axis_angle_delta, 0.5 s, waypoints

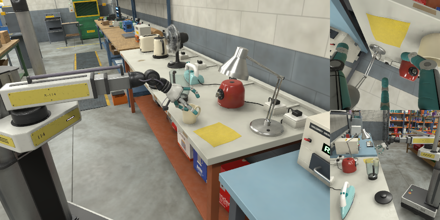R 637 448 1073, 66 39 -64, -51 86 0, 111, tips 0 -92 142, 43 25 147, -43 25 147. Camera 1034 -578 1590, -43 79 -44, 89 44 -7

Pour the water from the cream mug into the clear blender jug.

position: -6.5 10.1 0.0; rotation: 0.02 0.00 1.00 12.2; gripper: 11.1; thumb: 0.0 0.1 0.0; index: 0.1 0.0 0.0; middle: -0.1 0.0 0.0
